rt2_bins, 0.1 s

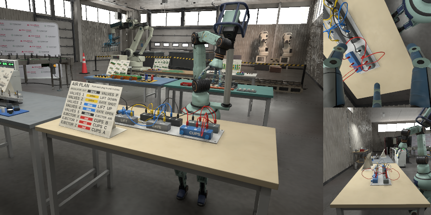R 276 148 299, 12 -22 -97, -47 85 -25, 142, tips 0 -82 147, 71 41 147, -71 41 147. Base. Camera 1827 477 510, -88 -39 -25, -41 91 3

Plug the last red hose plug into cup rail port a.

1 128 128 128 128 128 128 0 128 128 128 128 128 128 128 128 128 128 128 128
